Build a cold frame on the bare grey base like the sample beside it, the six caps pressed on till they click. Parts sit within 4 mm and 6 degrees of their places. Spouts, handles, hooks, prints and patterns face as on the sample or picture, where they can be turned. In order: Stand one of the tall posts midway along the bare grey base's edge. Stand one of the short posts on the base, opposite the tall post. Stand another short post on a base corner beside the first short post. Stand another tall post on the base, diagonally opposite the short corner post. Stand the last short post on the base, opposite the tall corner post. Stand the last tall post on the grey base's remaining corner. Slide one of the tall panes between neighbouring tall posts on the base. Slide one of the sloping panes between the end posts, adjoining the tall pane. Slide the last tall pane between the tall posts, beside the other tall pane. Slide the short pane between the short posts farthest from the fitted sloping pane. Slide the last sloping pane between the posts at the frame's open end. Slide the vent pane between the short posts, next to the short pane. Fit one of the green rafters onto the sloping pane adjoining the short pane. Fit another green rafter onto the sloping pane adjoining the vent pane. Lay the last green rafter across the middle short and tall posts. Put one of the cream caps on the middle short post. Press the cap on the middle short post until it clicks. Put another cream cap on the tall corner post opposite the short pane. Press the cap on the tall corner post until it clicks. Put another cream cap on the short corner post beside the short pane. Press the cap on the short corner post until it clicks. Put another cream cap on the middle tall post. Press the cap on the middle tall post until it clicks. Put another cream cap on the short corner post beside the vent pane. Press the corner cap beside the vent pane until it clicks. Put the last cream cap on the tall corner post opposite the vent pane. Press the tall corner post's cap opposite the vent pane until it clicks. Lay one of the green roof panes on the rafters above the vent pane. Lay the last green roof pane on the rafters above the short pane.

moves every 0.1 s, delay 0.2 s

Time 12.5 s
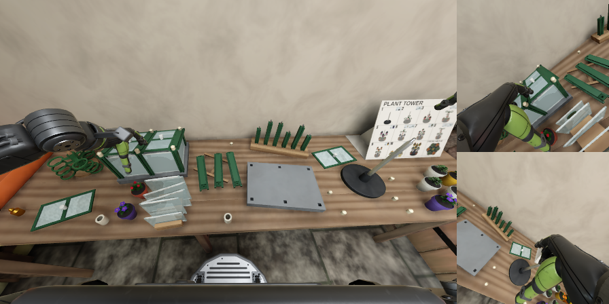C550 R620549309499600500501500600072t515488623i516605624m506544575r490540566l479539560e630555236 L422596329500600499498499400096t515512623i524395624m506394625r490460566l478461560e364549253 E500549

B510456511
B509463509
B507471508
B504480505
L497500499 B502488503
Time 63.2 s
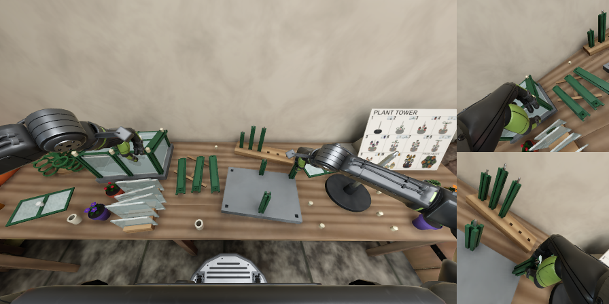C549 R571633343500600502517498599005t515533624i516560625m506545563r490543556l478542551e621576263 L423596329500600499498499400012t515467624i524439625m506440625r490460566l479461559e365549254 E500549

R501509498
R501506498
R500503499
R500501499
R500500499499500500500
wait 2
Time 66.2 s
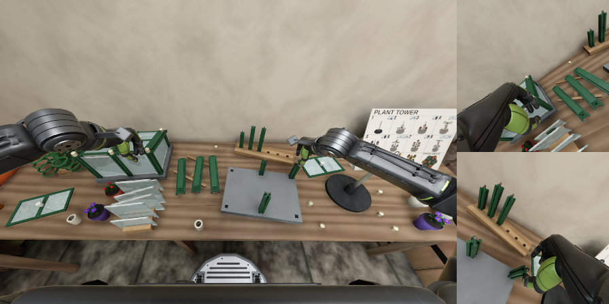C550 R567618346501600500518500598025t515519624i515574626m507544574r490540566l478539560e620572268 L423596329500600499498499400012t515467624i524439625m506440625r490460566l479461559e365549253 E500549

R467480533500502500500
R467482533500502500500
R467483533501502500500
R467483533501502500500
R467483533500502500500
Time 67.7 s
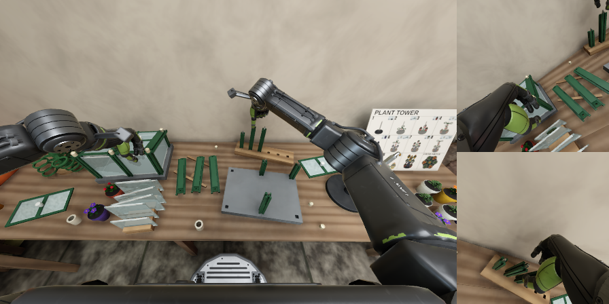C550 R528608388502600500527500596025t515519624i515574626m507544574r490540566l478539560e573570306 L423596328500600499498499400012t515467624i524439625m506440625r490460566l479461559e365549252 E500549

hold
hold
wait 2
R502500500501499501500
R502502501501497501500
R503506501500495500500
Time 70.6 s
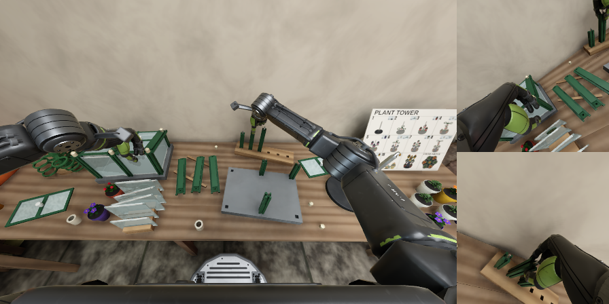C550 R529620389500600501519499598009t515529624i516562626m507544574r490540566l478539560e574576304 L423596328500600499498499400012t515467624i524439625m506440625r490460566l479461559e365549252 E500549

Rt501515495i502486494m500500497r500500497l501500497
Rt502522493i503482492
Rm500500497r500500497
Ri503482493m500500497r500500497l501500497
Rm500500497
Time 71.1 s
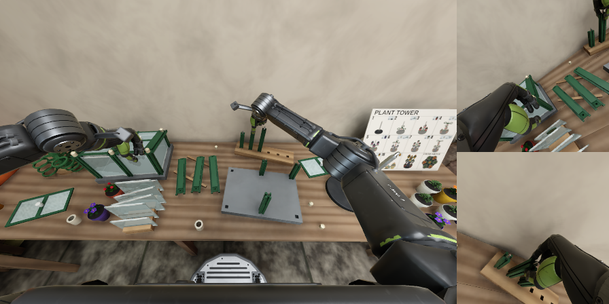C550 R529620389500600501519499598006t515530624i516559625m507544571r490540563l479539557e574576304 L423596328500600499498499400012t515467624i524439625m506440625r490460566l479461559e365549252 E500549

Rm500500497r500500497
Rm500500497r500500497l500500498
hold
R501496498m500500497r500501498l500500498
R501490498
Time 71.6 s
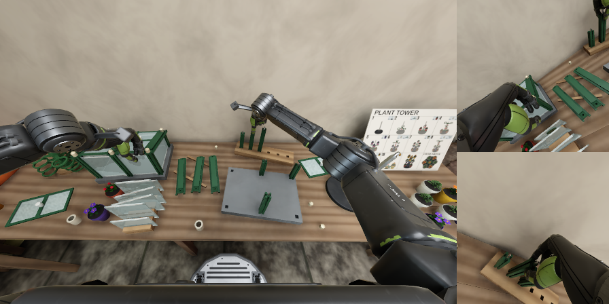C550 R529620389500600501519499598006t515530624i516559625m507544567r491540559l479539554e574576304 L423596328500600499498499400012t515467624i524439625m506440625r490460566l479461559e365549252 E500549

R501484499m500500497r499501498l500501499
R501480499
R498479493e503490502
R494480483m500501499r500502499l500501499e508491500
R490485470500499500500
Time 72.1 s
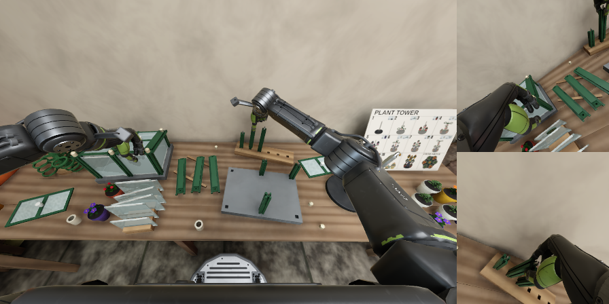C550 R529613388500600501520499598006t515530624i516559625m507544564r490541557l479540552e575573304 L423596328500600499498499400012t515467624i524439625m506440625r490460566l479461559e365549252 E500549

R486489459
R483493453
R482496450499499500500
R481498449
R481498450499499500500e501505498
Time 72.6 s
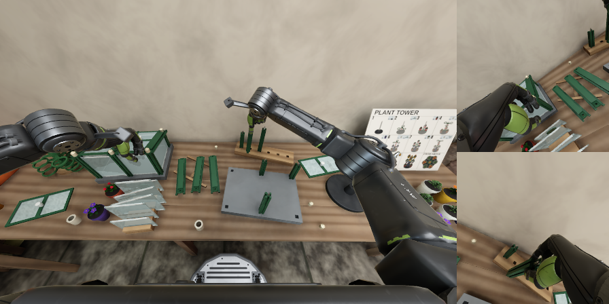C550 R521607369500600502518498598007t515530624i516559625m507545563r490543556l478541551e581575302 L423596328500600499498499400012t515467624i524439625m506440625r490460566l479461559e365549252 E500549

R481498450
R482498450499499500500
R481499450e489506502
R480499449499499500500e487494507
R480498449e485482511
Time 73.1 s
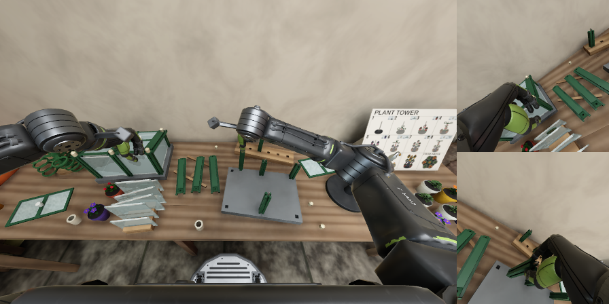C550 R510606342500600502517499599007t515530624i516559625m507545563r490543556l478541551e579578301 L423596328500600499498499400012t515467624i524439625m506440625r490460566l479461559e365549253 E500549

R480499450499499500500e482476513
R481501452e477475513
R483505454499499500500e472477511
R487508465e477479509
R492509479499499500500e485483506
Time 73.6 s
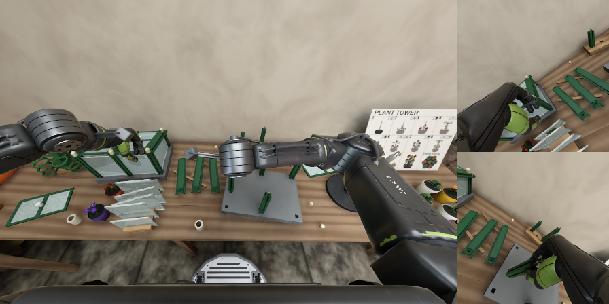C550 R499607316500600501515499599007t515530624i516559625m507545563r490543556l478541551e569567308 L423596329500600499498499400012t515467624i524439625m506440625r490460566l479461559e366549253 E500549

R497507490e493490503
R500503496
hold
hold
hold
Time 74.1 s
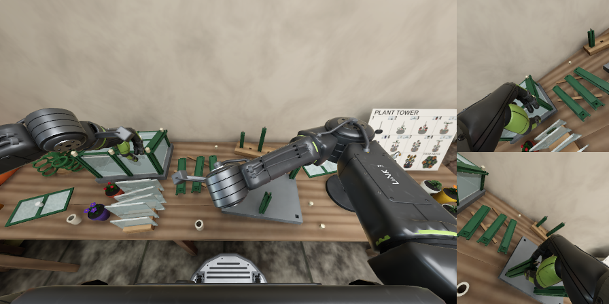C550 R496611308500600501514499599007t515530624i516559625m507545563r490543556l478541551e565562309 L423596329500600499498499400012t515467624i524439625m506440625r490460566l479461559e366549253 E500549

hold
hold
hold
R501502500500501500500e497497500
R501505501501501500500e498494501
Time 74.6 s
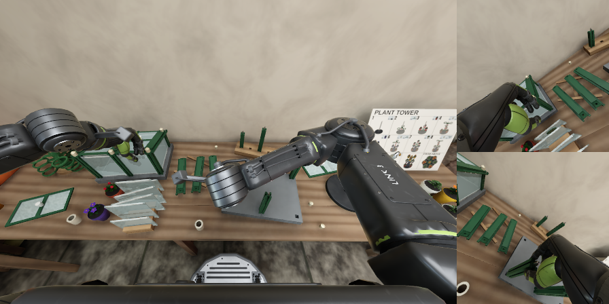C550 R496611308500600500514500599007t515530624i516559625m507545563r490543556l478541551e565562309 L423596329500600499498499400012t515467624i524439625m506440625r490460566l479461559e366549253 E500549

R501506501501501500500e498495501
R502507500e497496500
R501506499e499495501
R501505499e499494501
R501504499e498492501
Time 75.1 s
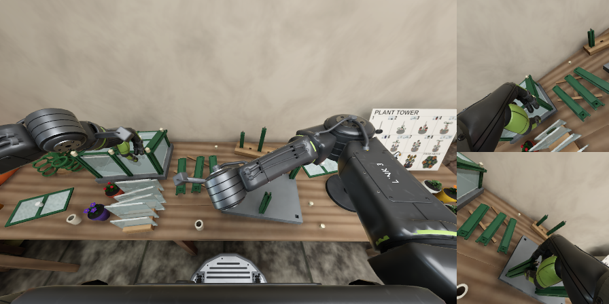C550 R496615309500600501516499599007t515530624i516559625m507545563r490543556l478541551e564559310 L423596329500600499498499400012t515467624i524439625m506440625r490460566l479461559e366549253 E500549

R501503499e498492501
hold
hold
hold
hold
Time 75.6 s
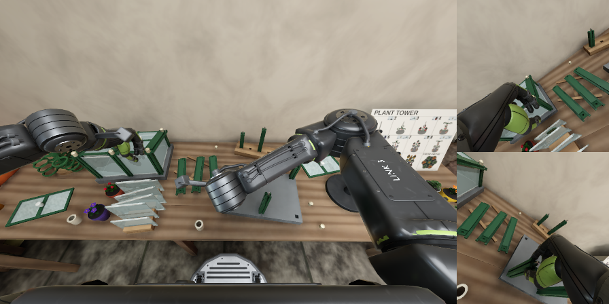C550 R496617309500600501516499599006t515531624i516559625m507545563r490543556l478541551e564557310 L423597329500600499498499400012t515467624i524439625m506440625r490460566l479461559e366549253 E500549

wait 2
R501504499t504529488i505474488l500501500
R502508499t505534485i507469484
R502510499t505535484i507468483
R502511498i507467483
R502511498
R502510499
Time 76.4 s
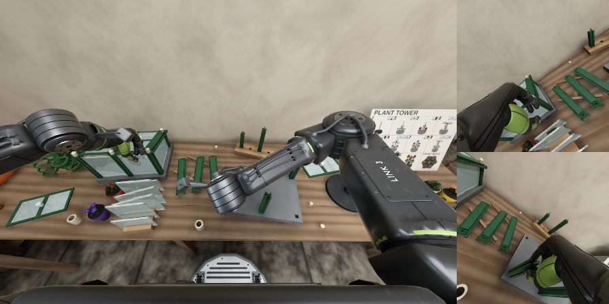C550 R497620309500600501516499599005t515532624i516559625m507545563r490543556l478542551e564559310 L423596329500600499498499400012t515467624i524439625m506440625r490460566l479461559e366549253 E500549

R502508499
hold
Rt504533485i507466482
hold
hold
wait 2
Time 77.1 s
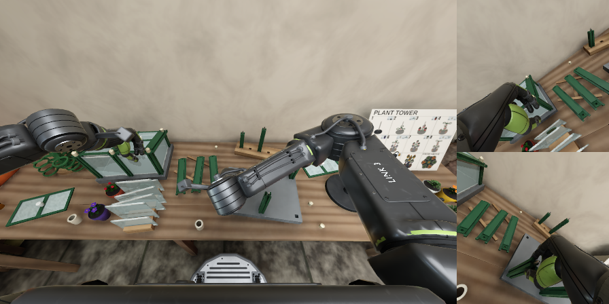C549 R497621309500600502516498599005t515532624i516559625m507545563r490543556l478542551e564560310 L423596329500600499498499400012t515467624i524439625m506440625r490460566l479461559e366549254 E500549

hold
R502505498
R501503498
R501502499
R500500499
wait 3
R501500499t502518494i503482493
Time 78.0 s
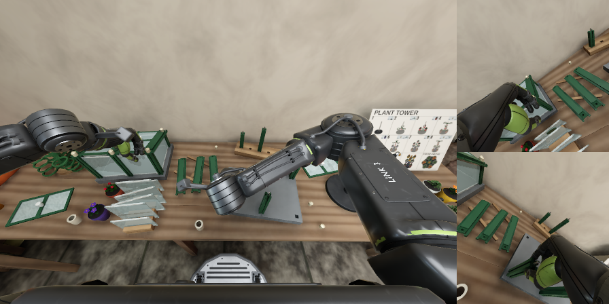C550 R496621309500600501516499599005t515532624i516559625m507545563r490543556l478542551e563560310 L423596329500600499498499400012t515467624i524439625m506440625r490460566l479461559e366549253 E500549

R501499499t500499500i500499500
Rt500498500i500502500
Rt500496500i500504500
Rt500491500i500511500m500500502r500499502l500499501
Rt500490500i499513500m500498506r500497503l501498505
Rt500494500i499509500m500499504r500498506l500499503
Rt500499500i500503500m499500506r500499504l501499506
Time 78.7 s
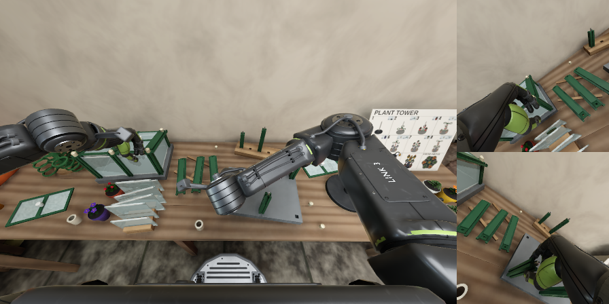C550 R497621309500600501516499599017t515524624i516567625m507545564r490542557l478541552e564560310 L423596329500600499498499400012t515467624i524439625m506440625r490460566l479461559e366549253 E500549

Rm499500506
Ri500499500r500500502l501499504
Rm500500502r500500502
Rm500500502r500500502
Rr500500502
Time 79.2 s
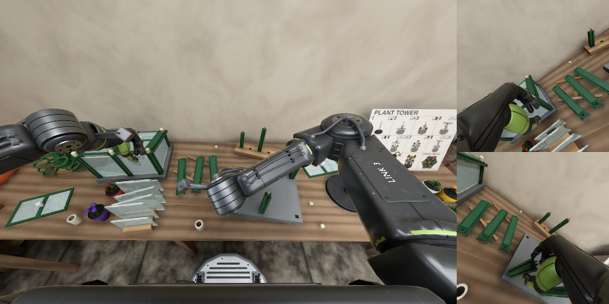C550 R497621309500600501516499599022t515521624i515573625m506544573r490540563l479539559e564560310 L423596329500600499498499400012t515467624i524439625m506440625r490460566l479461559e366549253 E500549

Rt500498500i500501500r500500502
R501496499i500502500r500500502
R501490499
R501483499e500489501
R501477499e498480501
R501473501e499469500
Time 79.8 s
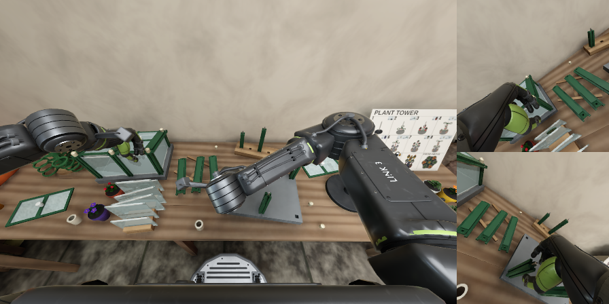C550 R497617309500600501516499599024t515519624i515575625m506544574r490540566l479539559e564557310 L423596329500600499498499400012t515467624i524439625m506440625r490460566l479461559e366549253 E500549

R502471504500501500500e501469499
R505474515500502500500e511482498
R508480529e518494496
R511489541500502500500
R513498546
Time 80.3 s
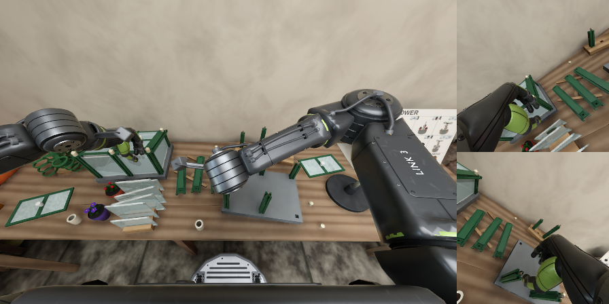C550 R498603316501600501518499598025t515519624i515575625m506544574r490540566l479539559e568545309 L423596329500600499498499400012t515467624i524439625m506440625r490460566l479461559e366549253 E500549

R513503548500502501500
R512507547e512503497
R512508547501502500500
R512508548
R512509547501502500500
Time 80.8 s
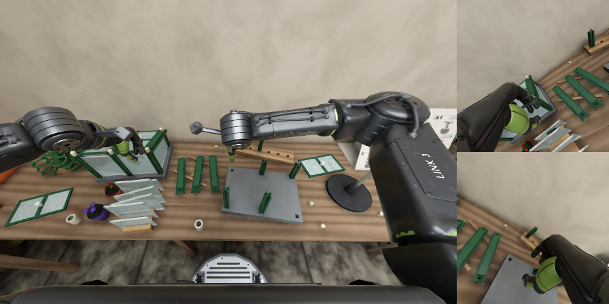C550 R505604343501600500521499598025t515519624i515575625m506544574r490540566l479539559e576547307 L423596329500600499498499400012t515467624i524439625m506440625r490460566l479461559e365549253 E500549

R512509546e495506502
R512509547501501500500e494506502
R512509547501502501500e490508503
R511511546e486508504
R511511546501501500500
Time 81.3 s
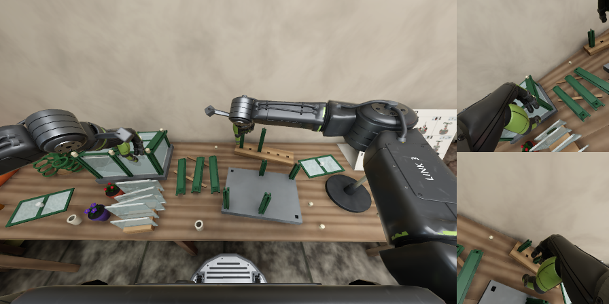C550 R511610369501600501524499597025t515519624i515575625m506544574r490540566l479539559e574551308 L423597328500600499498499400012t515467624i524439625m506440625r490460566l479461559e365549253 E500549

R510513543501502500500
R509515537
R507515527501501500500
R504513514500501500500
R501509504
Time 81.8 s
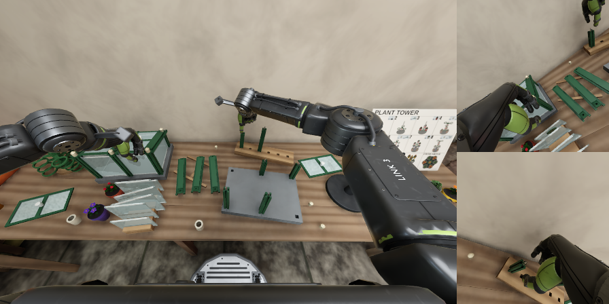C550 R517617391501600501527499596025t515519624i515575625m506544574r490540566l479539559e563557310 L423596328500600499498499400012t515467624i524439625m506440625r490460566l479461559e366549252 E500549

R500503500
hold
R501499499501500500500
hold
hold
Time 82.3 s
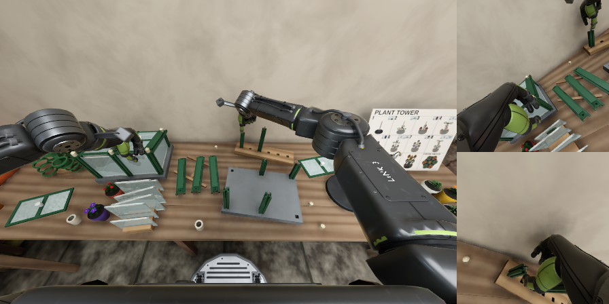C550 R517619393501600501527499596025t515519624i515575625m506544574r490540566l479539559e561559310 L423596328500600499498499400012t515467624i524439625m506440625r490460566l479461559e365549252 E500549

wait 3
R501500498500499500500
R501502498500497500500
R502505498500494500500
R502507497501493500500
R502512497501495500500
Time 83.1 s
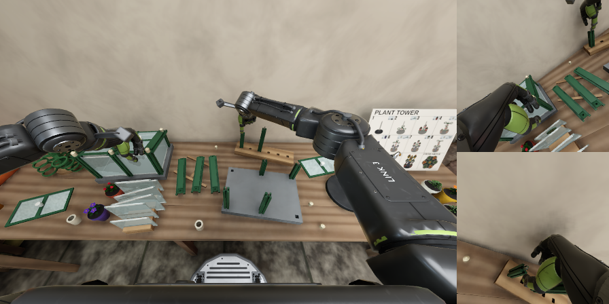C550 R517620393501600501524499597025t515519624i515575625m506544574r490540566l479539559e562560310 L423596328500600499498499400012t515467624i524439625m506440625r490460566l479461559e366549252 E500549

R501516498
R501515499500499500500
R500513499
R501510499
R501507499
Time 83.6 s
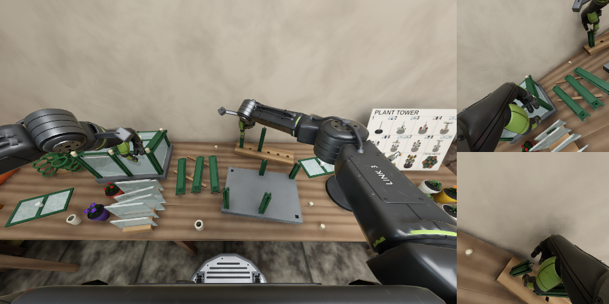C550 R517628392501600501517498599025t515519624i515575625m506544574r490540566l479539559e563564309 L423596328500600499498499400012t515467624i524439625m506440625r490460566l479461559e365549252 E500549

R501503499e495499501
hold
hold
hold
Rt500505500i500495500
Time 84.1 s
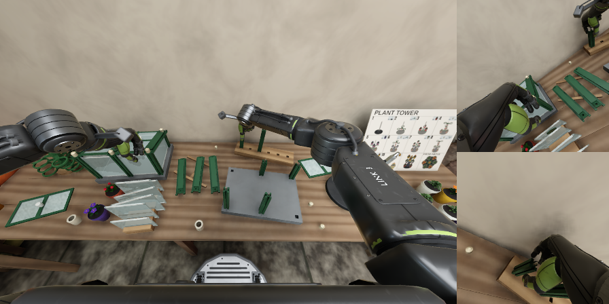C550 R517631392501600502517498598025t515519624i515575625m506544574r490540566l479539559e562565309 L423597328500600499498499400012t515467624i524439625m506440625r490460566l479461559e365549252 E500549

hold
Ri500495500
Rt500503501i500495500
Rt500503501i500495500
Rt500503500i500494500
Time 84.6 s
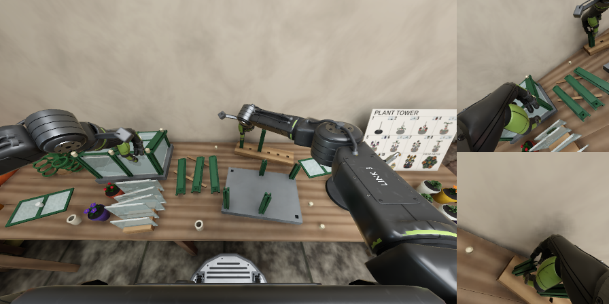C550 R517631392501600502517498599017t515524624i515569626m506544574r490540566l479539559e562565309 L423597328500600499498499400012t515467624i524439625m506440625r490460566l479461559e365549252 E500549

Rt500506500i500494500
Rt500506500i500494500
Ri500494500
Rt500501500i500497500
Rt500508497i501492497m500500499r500500499
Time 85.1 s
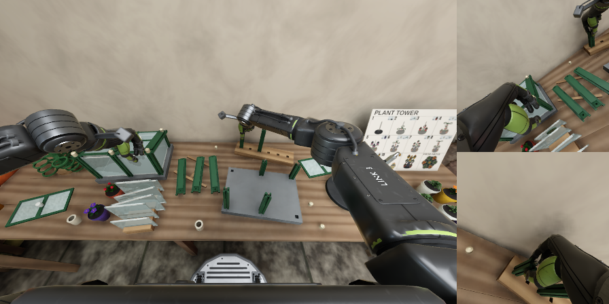C550 R517631392501600502517498599008t515530625i515562626m506544574r490540566l479539559e562565309 L423597328500600499498499400012t515467624i524439625m506440625r490460566l479461559e365549252 E500549

Rt501516494i503485494m500500497r500500497l500500498
Rt502522492i504480492
Ri503481493m500500497r500500497l501500497
Rm500500497r500500497
Rm500500497l501501498
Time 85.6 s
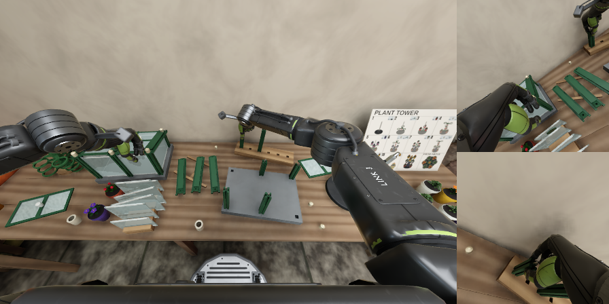C550 R517632392501600501517498598005t516531624i517560625m506544571r490540563l479539557e562565309 L423597328500600499498499400012t515467624i524439625m506440625r490460566l479461559e365549252 E500549

Rm500500497r500500497l500500498
hold
R501493498t501519494m500500497r500500497l500500498
R501487498
R502482499m500500497r500501498l500501498
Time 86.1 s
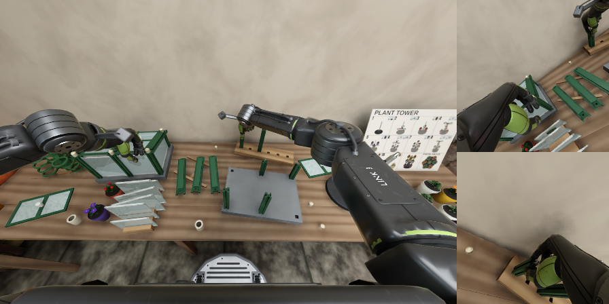C550 R517631392501600502517498599005t515531624i516560625m506544567r491540559l479540554e562564309 L423597328500600499498499400012t515467624i524439625m506440625r490460566l479461559e366549252 E500549

R501479497
R496478487t502520493m500500497r499501499l500501498
R492480475500499500500
R488484463m500501498r499501499l500501499
R485490454499499500500e516490497
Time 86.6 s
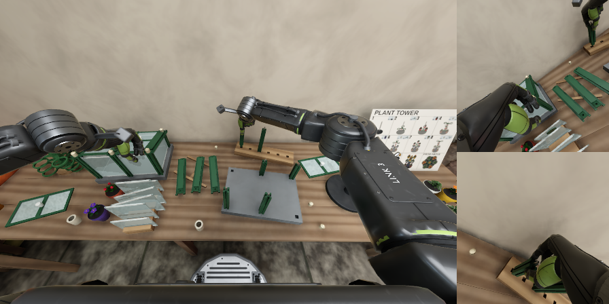C550 R515621387501600502517498599005t515532624i516560625m506544563r490541557l478541551e567559309 L423597328500600499498499400012t515467624i524439625m506440625r490460566l479461559e366549252 E500549

R483494449e511491498
R483498448499499500500r500502499e506494499
R484501452
R487505458499499500500
R491509471
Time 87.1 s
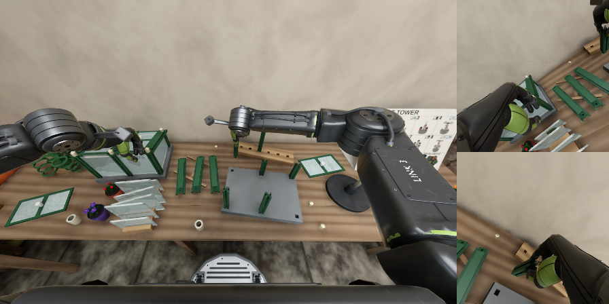C550 R506618361501600502515498599006t515532624i515560625m506545562r490543556l478542551e573555308 L423596328500600499498499400012t515467624i524439625m506440625r490460566l479461559e365549253 E500549

R496510485
R499506494500499500500 L501499499
hold
hold
hold
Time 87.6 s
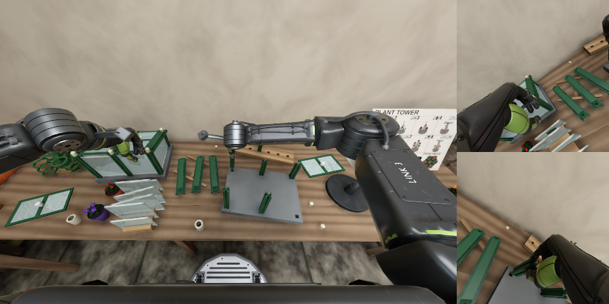C550 R503622353501600502514498599006t515532624i515560625m506545562r490543556l478542551e573557308 L423596328500600499498499400012t515467624i524439625m506440625r490460566l479461559e366549253 E500549

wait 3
R501502499500501500500
R502506498501502501500
R502508498
R502508498501501500500
R502507499501501500500
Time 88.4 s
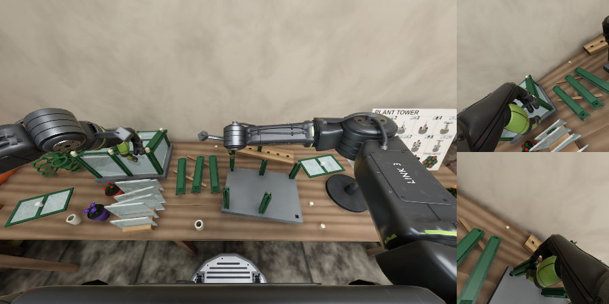C550 R503624353500600502515498599006t515532624i515560625m506545562r490543556l478542551e573559308 L423596328500600499498499400012t515467624i524439625m506440625r490460566l479461559e366549253 E500549

R501507499
R501506499
R501504499
hold
Rt503519494
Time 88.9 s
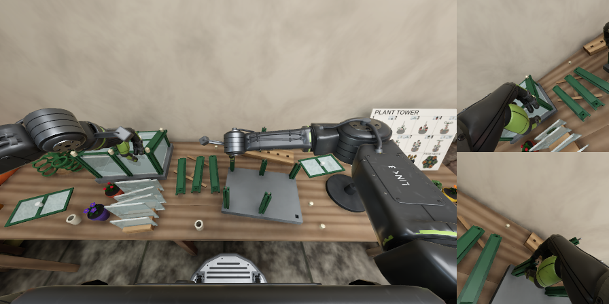C550 R503628353500600503516497599006t515532624i515560625m506545562r490543556l478542551e573561308 L423596328500600499498499400012t515467624i524439625m506440625r490460566l479461559e366549253 E500549

hold
hold
hold
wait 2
R502504498t504528489i506472487m500500501
R502507498t505534485i507467483
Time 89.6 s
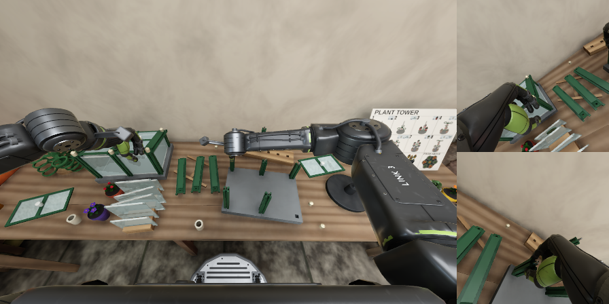C550 R503628353500600503516497599006t515532624i515560625m506545562r490543556l478542551e573561308 L423596328500600499498499400012t515467624i524439625m506440625r490460566l479461559e366549253 E500549

R502510498t505535484i507466482
R502511498e498503500
R503512498
R503512498
R503512498
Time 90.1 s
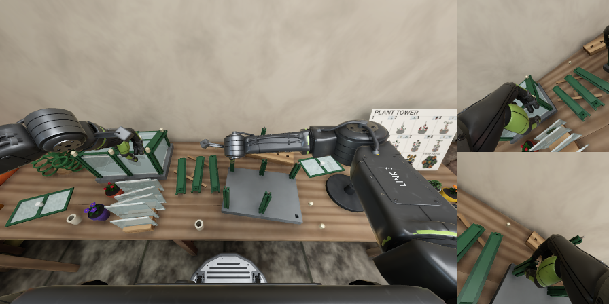C550 R503632353500600503516497599005t516533624i516560625m506545563r490543556l478542551e572563308 L423596329500600499498499400012t515467624i524439625m506440625r490460566l479461559e366549253 E500549

R503512497
hold
R503512498
hold
hold
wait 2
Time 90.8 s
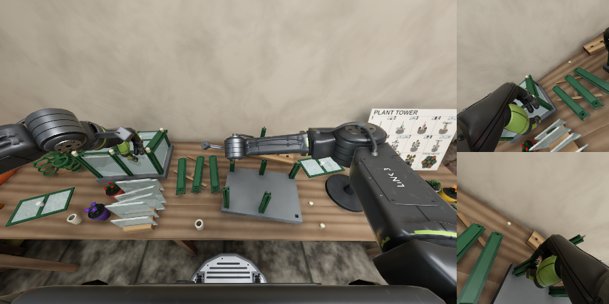C549 R503632354500600504516496599005t516533624i516560625m506545563r490543556l478542551e572564308 L423596329500600499498499400012t515467624i524439625m506440625r490460566l479461559e366549254 E500549

hold
R502509498
R502506499
R501503499
R500500499
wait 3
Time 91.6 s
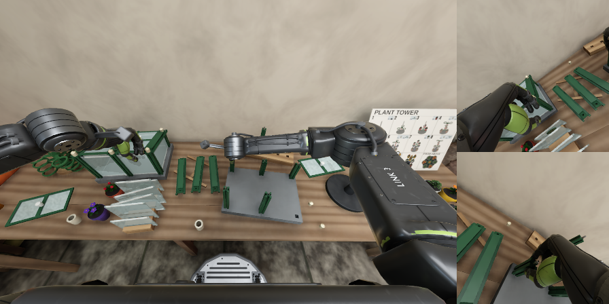C550 R503632353500600503516497599005t516533624i516560625m506545563r490543556l478542551e572563308 L423596329500600499498499400012t515467624i524439625m506440625r490460566l479461559e366549253 E500549

hold
R501500498t503527489i505473488
R501499498t501509497i502490497
Rt500499500i500501500
Rt500497500i499503500
Rt500495500i499504500
Rt500489500i500511499m500499505r500498503l500499504
